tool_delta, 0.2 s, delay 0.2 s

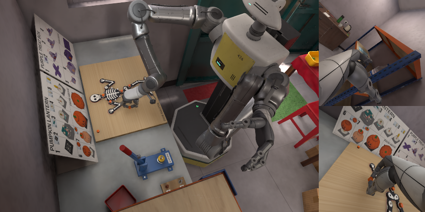R -53 1046 630, -5 100 -1, -100 -5 -8, 1, tips 18 39 122, 18 65 124, 7 48 71, -11 45 63. L 267 533 223, -92 3 -38, -39 -8 92, 104, tips 9 10 133, 25 -112 135, 7 -113 135, -11 -113 131. Base. Camera 1108, 9 85 52, 99 -11 0

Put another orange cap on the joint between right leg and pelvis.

R407489504501499500499t500507498i501493497m500500498r500501498 L500501500500500500500 B500500500
